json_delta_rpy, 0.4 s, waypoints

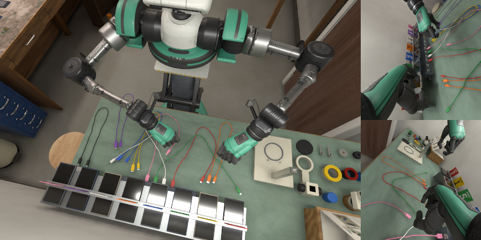R 425 20 137, 1 1 -100, 30 95 1, 12, tips 17 28 106, 18 66 108, 6 43 75, -10 40 66, -21 39 60. L 478 282 230, 34 16 -93, -42 91 0, 14, tips 17 -27 106, 17 -67 108, 7 -44 74, -10 -40 66, -21 -39 60. Base. Camera 673 130 909, -41 -9 -91, -20 98 0

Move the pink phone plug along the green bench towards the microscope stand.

{"right": {"position": {"x": 36.6, "y": -5.6, "z": 1.6}, "rotation": {"roll": -0.4, "pitch": -4.7, "yaw": -6.8}, "thumb": {"thumb_x": 0.1, "thumb_y": 0.4, "thumb_z": -0.5}, "index": {"index_x": 0.0, "index_y": 0.1, "index_z": 0.1}, "middle": {"middle_x": 0.0, "middle_y": 0.0, "middle_z": 0.1}, "ring": {"ring_x": -0.9, "ring_y": 0.1, "ring_z": 0.3}, "little": {"little_x": 0.4, "little_y": 0.1, "little_z": 0.0}}, "left": {"position": {"x": 0.0, "y": 0.1, "z": 0.2}, "thumb": {"thumb_x": 0.0, "thumb_y": 0.1, "thumb_z": 0.0}, "index": {"index_x": 0.4, "index_y": 0.2, "index_z": -0.2}, "middle": {"middle_x": 0.0, "middle_y": 0.1, "middle_z": -0.2}, "ring": {"ring_x": 0.7, "ring_y": 0.0, "ring_z": -0.4}, "little": {"little_x": 0.3, "little_y": 0.0, "little_z": -0.5}}, "base": {"forward": 0.1, "left": -0.1, "turn_left": 0.0}}
